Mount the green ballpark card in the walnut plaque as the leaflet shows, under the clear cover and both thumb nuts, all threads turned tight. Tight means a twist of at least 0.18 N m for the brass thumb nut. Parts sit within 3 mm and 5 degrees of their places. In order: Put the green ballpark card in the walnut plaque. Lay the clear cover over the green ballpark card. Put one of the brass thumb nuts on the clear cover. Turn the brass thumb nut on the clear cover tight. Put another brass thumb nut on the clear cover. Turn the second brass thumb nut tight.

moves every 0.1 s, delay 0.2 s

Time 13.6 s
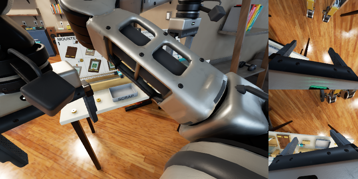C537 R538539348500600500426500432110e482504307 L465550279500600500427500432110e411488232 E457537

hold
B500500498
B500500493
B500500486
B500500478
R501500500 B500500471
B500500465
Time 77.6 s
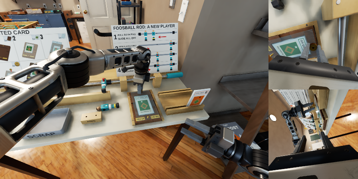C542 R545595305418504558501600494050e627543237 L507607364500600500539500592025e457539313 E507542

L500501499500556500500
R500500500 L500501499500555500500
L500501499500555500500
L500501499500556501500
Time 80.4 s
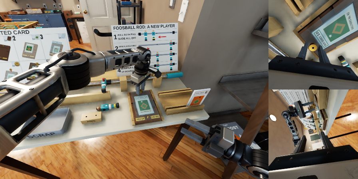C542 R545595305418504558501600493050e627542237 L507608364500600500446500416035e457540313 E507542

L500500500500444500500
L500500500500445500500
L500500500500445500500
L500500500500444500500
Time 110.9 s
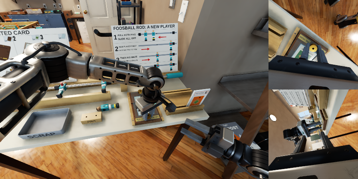C542 R545596305418504558501600494050e627543236 L514609322500600500411500454025e445535314 E507542

L500500500500556500500
L500500500500556500500
L500500500500556500500
L500500500500552500500
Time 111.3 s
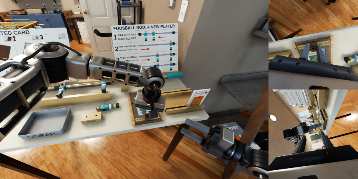C542 R545596305418504558501600494050e627543236 L514609322500600500406500535025e445535314 E507542

L500500500500532500500
L500500500500511500500
hold
hold
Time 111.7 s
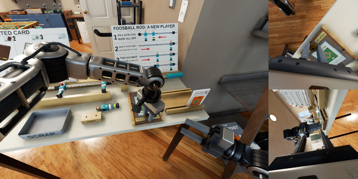C542 R545596305418504558501600493050e627543236 L514609322500600500442500582025e444535314 E507542

L500500500500477500510
L500500500500454500500e501498500
L500500500500445500500
L500500500500444500500
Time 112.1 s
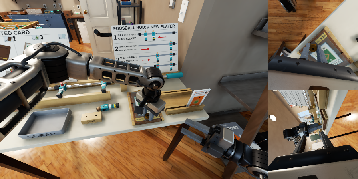C542 R545596305418504558501600494050e627543236 L514609322500600500425500566035e444536314 E507542

L500501500500444500500
L500500500500445500500
L500500500500445500500e500499500
L500500500500444500500
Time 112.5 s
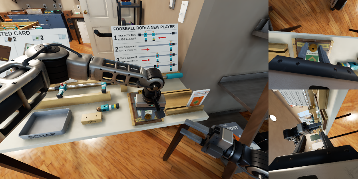C542 R545596305418504558501600494050e627543237 L514610322500600500401500489035e445536314 E507542

L500500500500444500500
L500500500500445500500
L500500501500445500500e499499500
L500500500500444500500
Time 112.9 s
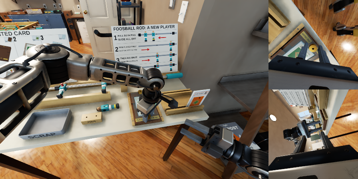C542 R545596305418504558501600494050e627543237 L514610322500600500442500419035e445536314 E507542

L500499500500444500500
L500500500500445500500
L500500500500445500500
L500500500500445500500e499499500
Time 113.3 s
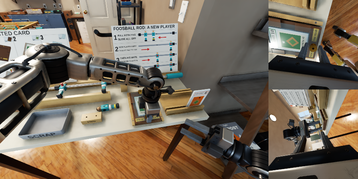C542 R545596305418504558501600493050e627543237 L514609322500600500522500402035e445536314 E507542

L500500500500445500500
L500500500500444500500
L500500500500444500500
L500500500500445500500
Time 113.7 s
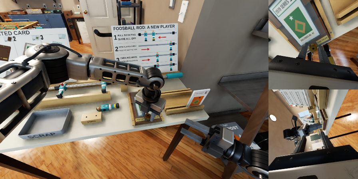C542 R545596305418504558501600493050e627543237 L514609322500600500587500450035e445536314 E507542

L501500500500445500500e500499500
L500500500500444500500
L500500500500444500500
L500500500500445500500
